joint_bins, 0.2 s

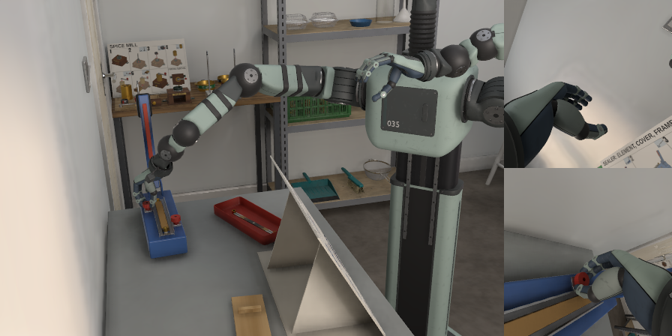R joints 109 38 17 54 58 -11 20, 510 -601 80, 0 -1 -100, -4 -100 1, 18, tips 12 23 104, 20 54 105, 4 53 105, -8 34 48. L joints 154 45 63 137 23 30 -32, 434 2 452, 59 -50 -64, -49 41 -77, 49, tips 12 -8 104, 17 -70 105, 4 -70 105, -11 -71 102. Torso joints 740. Base. Camera 1567 433 755, -78 -50 -37, -53 85 -4

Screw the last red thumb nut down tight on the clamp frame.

129 129 128 129 128 128 128 9 127 121 131 129 131 129 128 131 130 128 128 128 128 128 128 128 128 128 128 156 128 128 128 128 128 128 128 128 128 128 128 128 128 128 128 128
